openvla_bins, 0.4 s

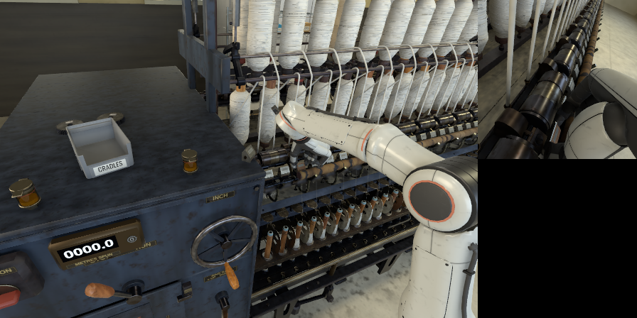R 236 16 979, -13 67 73, 91 -20 35, 15, tips 21 40 176, 22 92 178, 9 62 95, -14 58 85, -30 58 77. Camera 1692, 4 -83 -55

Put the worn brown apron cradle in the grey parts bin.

129 120 119 128 128 128 1 128 128 128 128 128 128 128 128 125 127 129 125 128 129 126
